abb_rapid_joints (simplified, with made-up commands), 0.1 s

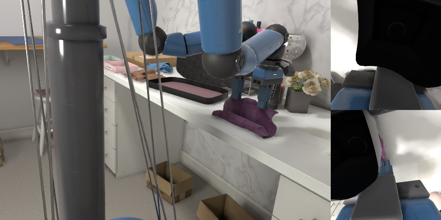R joints -19 11 94 0 -105 -71, 477 -77 841, -1 0 -100, 100 1 -1, 2. L joints -24 12 92 0 -105 -65, 469 40 842, -1 0 -100, -100 -2 1, 2. Torso joints 707. Base. Camera -302 -709 1126, 50 80 -32, 86 -51 6
T_ROB_R: MoveAbsJ [-19.2,10.9,93.5,0.2,-104.7,-71.2], v10, fine, tool0;
T_ROB_R: g_MoveTo 2.0;
T_ROB_L: MoveAbsJ [-24.2,12.0,92.1,0.3,-104.6,-64.7], v10, fine, tool0;
T_ROB_L: g_MoveTo 2.0;
Set_torso [707.0];
Set_base [0.0,0.0,0.0];

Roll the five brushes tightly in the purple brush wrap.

T_ROB_R: MoveAbsJ [-19.6,9.8,95.1,0.2,-105.2,-70.8], v80, fine, tool0;
T_ROB_R: g_MoveTo 3.1;
T_ROB_L: MoveAbsJ [-24.7,10.8,93.8,0.3,-105.2,-64.2], v80, fine, tool0;
T_ROB_L: g_MoveTo 3.4;
Set_base [0.0,-0.2,0.0];
